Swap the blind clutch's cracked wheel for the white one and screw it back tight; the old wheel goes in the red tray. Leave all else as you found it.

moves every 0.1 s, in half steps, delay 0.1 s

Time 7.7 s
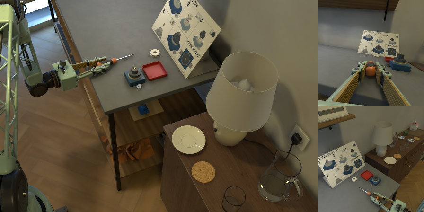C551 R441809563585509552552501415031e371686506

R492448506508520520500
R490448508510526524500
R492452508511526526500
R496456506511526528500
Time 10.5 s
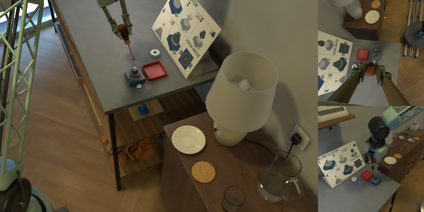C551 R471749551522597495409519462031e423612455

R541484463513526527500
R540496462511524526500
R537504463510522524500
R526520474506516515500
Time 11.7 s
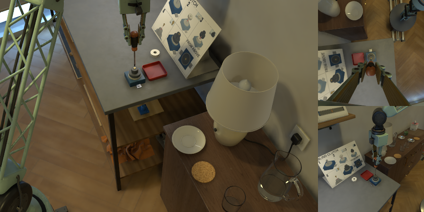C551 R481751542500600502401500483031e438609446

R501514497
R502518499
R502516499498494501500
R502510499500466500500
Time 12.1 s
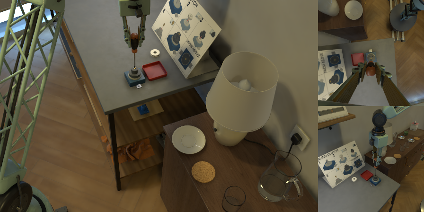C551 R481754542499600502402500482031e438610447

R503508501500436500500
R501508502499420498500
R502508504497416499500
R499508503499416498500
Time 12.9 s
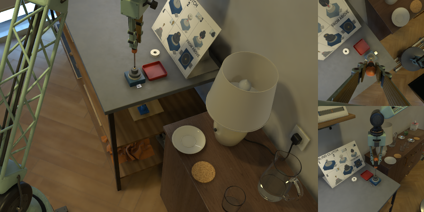C551 R482754543498600500475500403031e440612449

R499508503500416500500
R499508503500416500500
R498508501500416500500
R496502502499430498500
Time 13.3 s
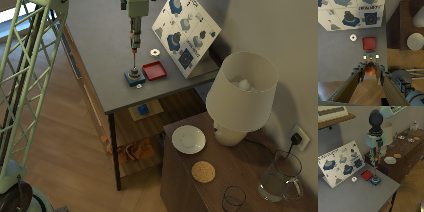C551 R482754543498600499528500404031e440613450

R498492501499462498500
R500486500500504500500
R503488497500548500500
R503496497501574502500
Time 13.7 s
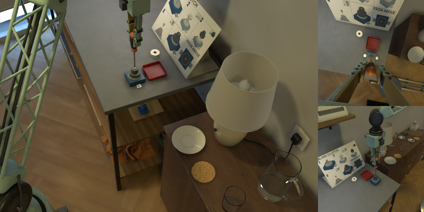C551 R481752543499600499543500410031e439613450

R501500497501584502500
R500498496500584500500
R498500496500584500500
R499500498500582500500
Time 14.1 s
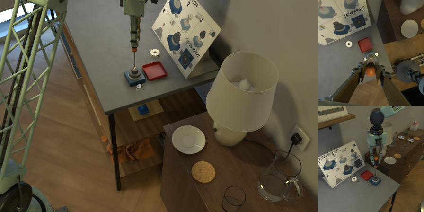C551 R482752543498600500483500401031e439612448

R499500498500582500500
R499500498498584501500
R498500496498584501500
R497498497500582500500
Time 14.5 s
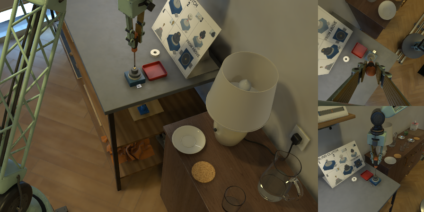C551 R481752542498600501429499429031e439611447

R497498499500580500500
R497498499500580500500
R497500499500580500500
R497500497500580500500
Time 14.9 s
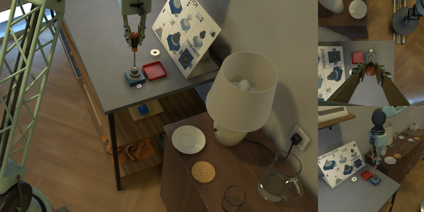C551 R481752542499600502402499482031e438610447

R497500499500580500500
R498500501500580500500
R498498501500580500500
R496498502500580500500
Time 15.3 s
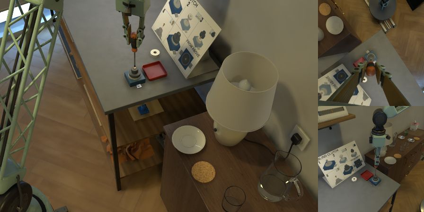C551 R480752542501600502412500547031e437609446

R496500502500580500500
R496500502500580500500
R498500501500582500500
R499500503500580500500
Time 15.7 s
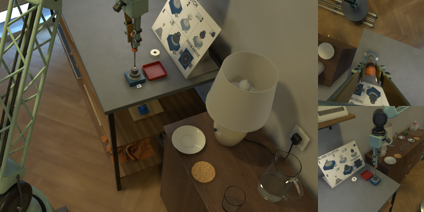C551 R480752542502600501454500589031e436609447

R499500503500580500500
R497500503500580500500
R499498503500580500500
R500500504500580500500
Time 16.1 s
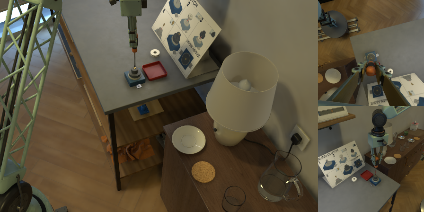C551 R479752542502600500504500600031e436610448

R500500504500580500500
R499500503500582500500
R501498502500584500500
R503500503502584499500
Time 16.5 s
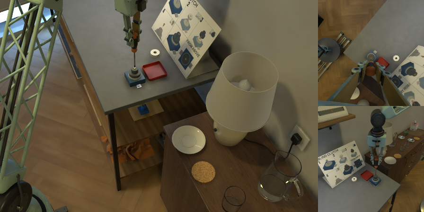C551 R479752543502600498566500575031e436611449

R503500503502582499500
R501500502500556500500
hold
R500500500500504500500
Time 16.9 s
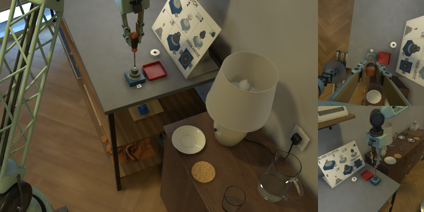C551 R480752544501600498590500543031e437612450

hold
hold
R500512500
R500520500498496501500
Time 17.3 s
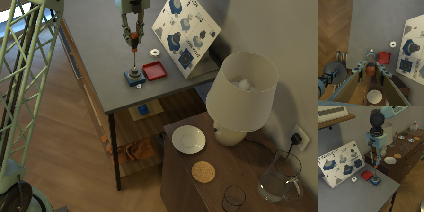C551 R480752544501600498591499542031e437612449

R500518500498468501500
R497508499500436500500
R497508497500418500500
R499508498500416500500
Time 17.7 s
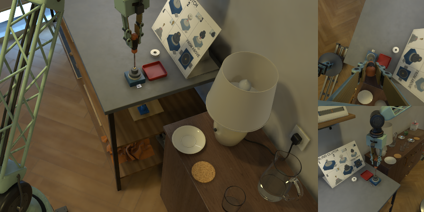C551 R479754543502600499568499573031e437612450

R499508498498416501500
R498508496500416500500
R498508496500416500500
R501508497498416501500
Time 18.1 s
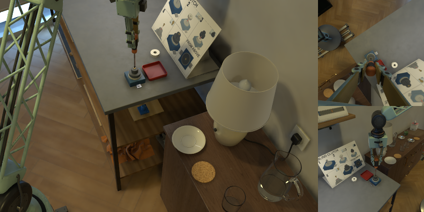C551 R479754543503600500521499598031e436611449

R502508499498418501500
R501508497500420500500
R500508496500420500500
R501508497500418500500
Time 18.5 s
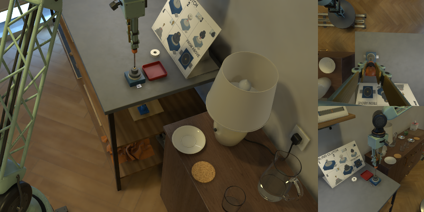C551 R479754542502600502462499593031e436610448

R502508499500418500500
R502508499499418498500
R504506498499420498500
R504506498500420500500
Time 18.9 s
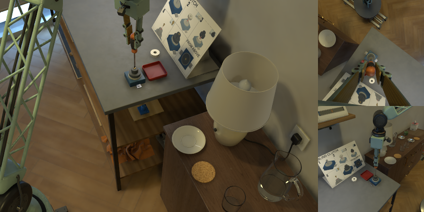C551 R480754542501600502413500549031e437610447

R504506498500420500500
R504506500499420498500
R503506501499420498500
R504506500500418500500
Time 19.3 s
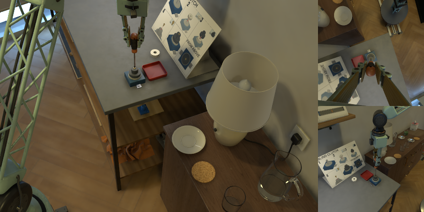C551 R480754542500600503400500493031e438610447

R505506502500418500500
R503506501500418500500
R501506502499420498500
R501506502499418498500
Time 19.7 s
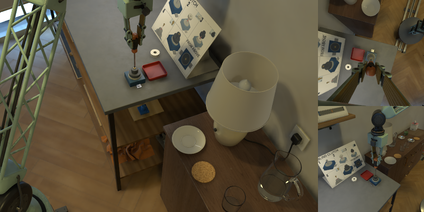C551 R481754542498600502417500444031e439611447

R503506503500416500500
R503506503500416500500
R502506504500416500500
R499506503502416499500
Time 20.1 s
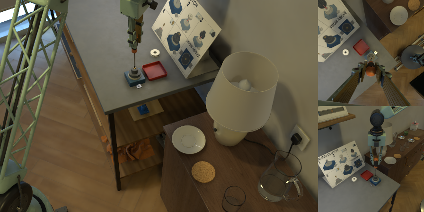C551 R482754543497600501464499407031e440612449

R499506503502416499500
R499506503500416500500
R500506504500414500500
R499504503500426500500
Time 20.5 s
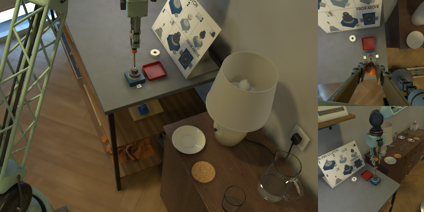C551 R481754543498600499533499405031e440613450

R500494500502458499500
R500486500502496499500
R502486499500538500500
R501494497501570502500
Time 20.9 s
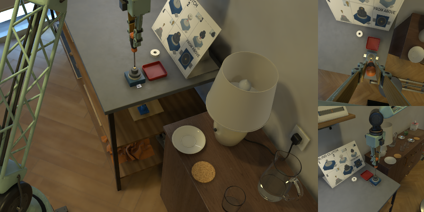C551 R481752543498600499538500408031e439612449

R503500497501582502500
R500500496500584500500
R498500496498584501500
R498498496500584500500
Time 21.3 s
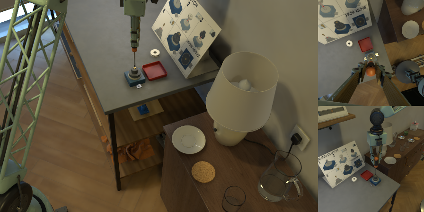C551 R482752543498600501485500401031e439611448

R499498498500582500500
R499498498500580500500
R499500498500580500500
R497500497500580500500
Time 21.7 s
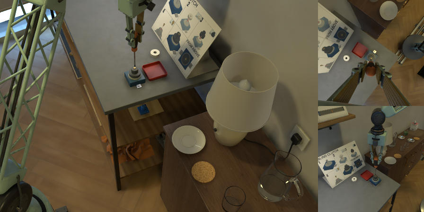C551 R481752542498600502426500432031e439610447

R497500497500580500500
R497498499500580500500
R497500499498580501500
R497500499498580501500
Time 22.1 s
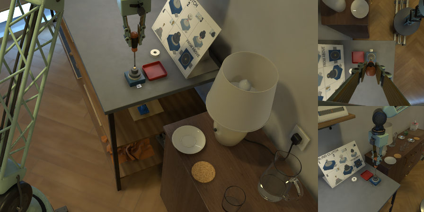C551 R481752542500600503402500479031e438609446

R498500501500580500500
R498498501500582500500
R496498502500580500500
R496500502500580500500
